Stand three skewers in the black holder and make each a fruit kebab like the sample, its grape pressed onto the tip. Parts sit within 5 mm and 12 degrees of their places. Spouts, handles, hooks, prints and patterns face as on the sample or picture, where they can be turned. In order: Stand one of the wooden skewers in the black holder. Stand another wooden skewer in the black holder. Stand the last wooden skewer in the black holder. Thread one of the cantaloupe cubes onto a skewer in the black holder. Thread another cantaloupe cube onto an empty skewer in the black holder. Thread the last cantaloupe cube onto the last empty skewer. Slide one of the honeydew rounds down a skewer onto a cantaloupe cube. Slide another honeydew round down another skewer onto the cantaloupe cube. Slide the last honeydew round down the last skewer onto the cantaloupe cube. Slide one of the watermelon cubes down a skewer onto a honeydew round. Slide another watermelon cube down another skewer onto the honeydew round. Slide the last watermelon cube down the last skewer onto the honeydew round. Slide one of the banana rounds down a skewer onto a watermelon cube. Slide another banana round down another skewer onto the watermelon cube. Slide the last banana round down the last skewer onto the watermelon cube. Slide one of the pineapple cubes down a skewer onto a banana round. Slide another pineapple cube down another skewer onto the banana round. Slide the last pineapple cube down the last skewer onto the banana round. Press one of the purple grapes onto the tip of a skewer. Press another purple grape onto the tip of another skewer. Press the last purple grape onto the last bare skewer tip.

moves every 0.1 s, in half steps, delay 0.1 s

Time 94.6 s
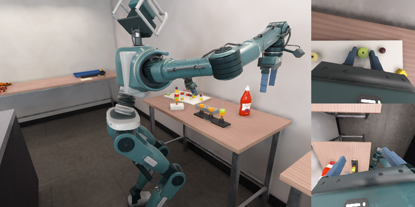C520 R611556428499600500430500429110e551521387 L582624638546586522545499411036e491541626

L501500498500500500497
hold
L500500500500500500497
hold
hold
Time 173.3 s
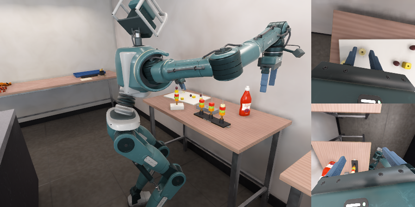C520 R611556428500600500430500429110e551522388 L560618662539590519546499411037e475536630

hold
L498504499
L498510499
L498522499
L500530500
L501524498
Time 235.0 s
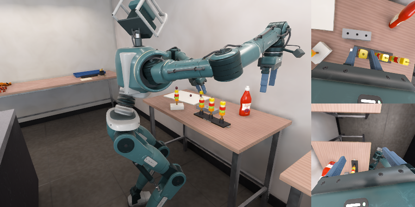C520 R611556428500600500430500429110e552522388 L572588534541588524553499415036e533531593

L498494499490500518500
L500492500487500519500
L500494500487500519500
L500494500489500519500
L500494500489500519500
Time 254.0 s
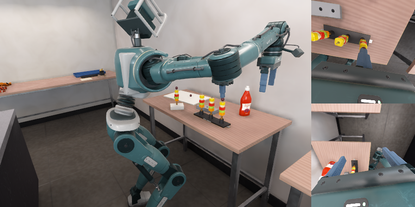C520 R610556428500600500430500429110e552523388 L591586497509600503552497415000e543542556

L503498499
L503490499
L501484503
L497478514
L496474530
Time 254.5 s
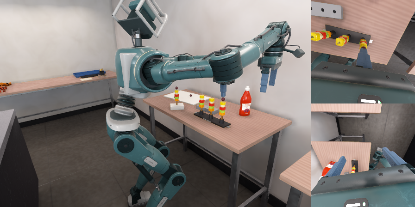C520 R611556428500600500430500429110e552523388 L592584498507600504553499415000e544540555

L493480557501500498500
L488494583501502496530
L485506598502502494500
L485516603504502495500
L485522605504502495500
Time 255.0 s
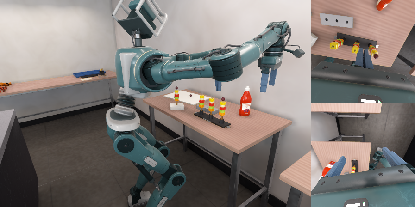C520 R611556428499600500430500429110e552523388 L589580515511599504552498415008e541540573

L485524605504502495500
L485526603505502493500
L484530600506502494500
L486532601505502491500
L486532601505502491500
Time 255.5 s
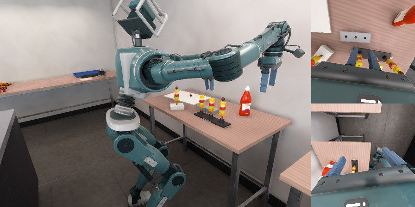C520 R611556428499600500430500429110e552523388 L585587544517598508550499413030e529544597

L484534600505502493500
L486534601505502493500
L486534601505502491500
L484534600505502491500
L484534600505502491500
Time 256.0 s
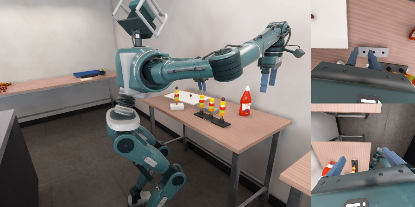C520 R611556428499600500430500429110e552523388 L581596572525596512548499412030e511548615

L486534601505502491500
L486536601505500491500
L487536599505500493500
L487536599505502493500
L484534600503502492500
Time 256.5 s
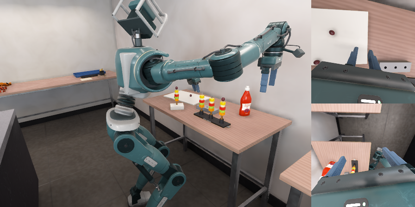C520 R611556428500600500430500429110e552523388 L576606600533593517547499412030e491549625

L485536598502502494500
L487534593504502495500e463490510
L490530579e475494506
L492524561e484500503
L494518536
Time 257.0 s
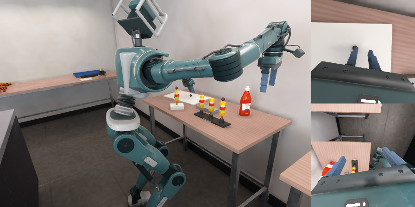C520 R611556428500600500430500429110e552522388 L573615626538591519545499411030e479548628

L497510516
L498504506
hold
hold
hold
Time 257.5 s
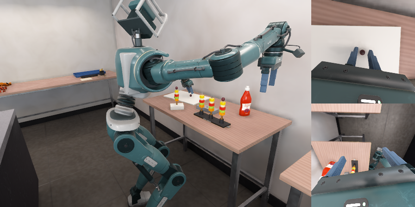C520 R611556428500600500430500429110e552523388 L571618631538591519546499411030e478549628

hold
L501504498
L501512498
L500522500
L500528500
L500524500
L500514500
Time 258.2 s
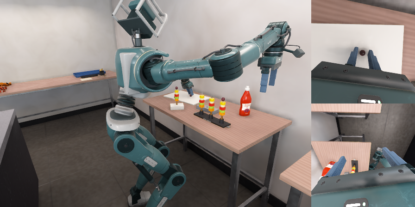C520 R611556428500600500430500429110e552523388 L572622631538591519546499411030e479550628

L500506500
hold
hold
L500500500501500498497
L500500500501500498496
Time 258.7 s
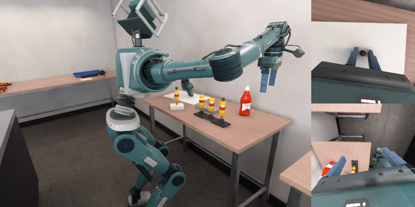C520 R611556428500600500430500429110e552523388 L572624631538591519546499411030e480551627

hold
L500500500500500500497
hold
L500500500500500500497
hold
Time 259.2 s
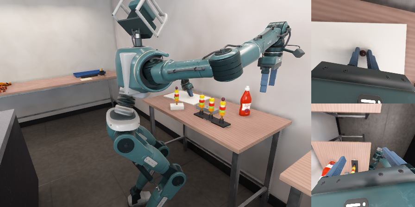C520 R611556428500600500430500429110e552523388 L572624631539590519546499411023e479551627

L500500500500500500497
hold
hold
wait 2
L500494500
L501488498
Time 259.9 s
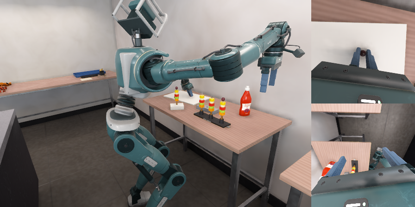C520 R611556428500600500430500429110e552523388 L572624631539590519546499411018e479551627

L502480494
L501474485
L502470465
L505466443
L506462422499498502500
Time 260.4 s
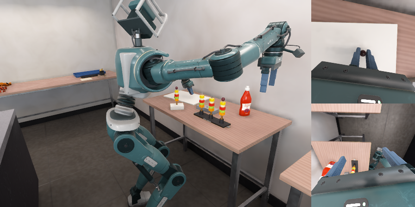C520 R611556428500600500430500429110e552523388 L572617625539590519546499411018e479549628

L507458407
L509456400500498500500
L509458400e544494490
L509458400500498500500
L507458401
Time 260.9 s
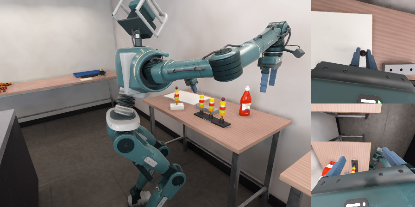C520 R611556428500600500430500429110e552523388 L574606599538590520547499412018e487549626

L508460399498498499500
L508458399498498499500
L508460399499496502500
L508460399
L508460399500498500500e575490450
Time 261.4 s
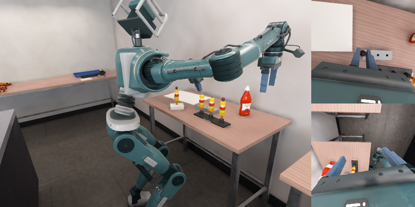C520 R611556428500600500430500429110e552523388 L577594571537591520550499413018e505549618

L507462401500498500500e576484440
L504466398500498500500
L500470396500498500500
L496474395e564466425
L492482394498498499500e558444425
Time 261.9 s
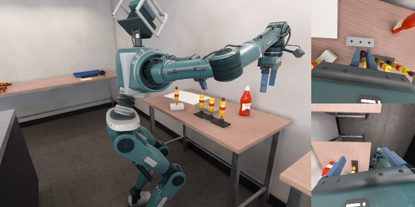C520 R611556428499600500430500429110e552523388 L578585542536591521551499414018e526547601

L490488395e551438420
L489494399499498502500e545456414
L490498414e533480423
L492500432e521484440
L495500458e512480460
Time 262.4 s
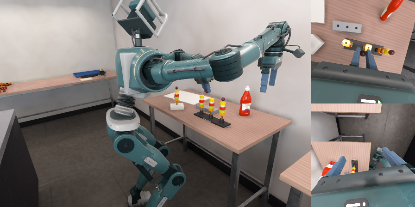C520 R611556428500600500430500429110e552523388 L575582516535591522553500415018e539535579

L501500479e505480480
L501500492
hold
hold
hold
hold
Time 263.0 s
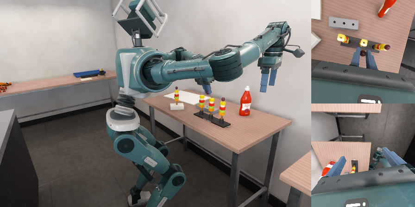C520 R611556428500600500430500429110e552523388 L575582511536591521553499415018e541531573

L503500503
L511500506
L523502514
L533504520
L532508517
L521512512
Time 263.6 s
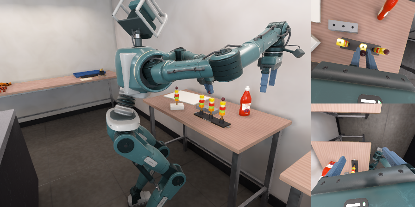C520 R611556428500600500430500429110e552523388 L580583514535591521553499415018e540531575

L510516508
L503518503
L500518500
L501518498
L500514500
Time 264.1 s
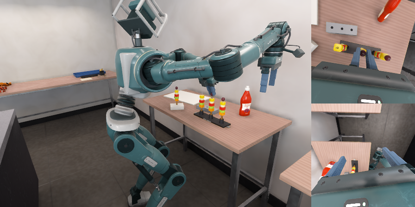C520 R611556428500600500430500429110e552523388 L583587516535591521553499415018e540533576

L500510500
hold
hold
hold
L500500500500500500513
hold
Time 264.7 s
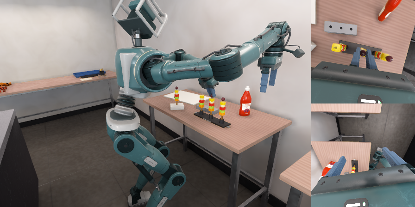C520 R611556428500600500430500429110e552523388 L583589516536591521553499415018e540535576

hold
hold
hold
hold
hold
L500498500499500502500
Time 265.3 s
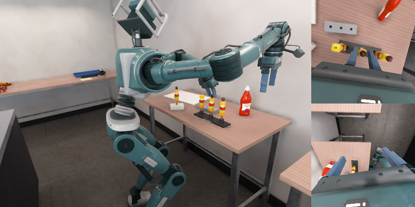C520 R611556428499600500430500429110e552523388 L583589516536591521553499415031e540535576

L500494500496500505500
L498490499494500513500
L496488499490500516500
L496486499490500518500
L496484499489500519500
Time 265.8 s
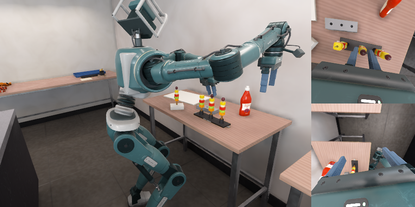C520 R611556428500600500430500429110e552523388 L582587516527595516553499415031e540534577

L497486497486500521500
L499490497487500519500
L498494499490500518500
L498498499494500513500
L498500499495500507500
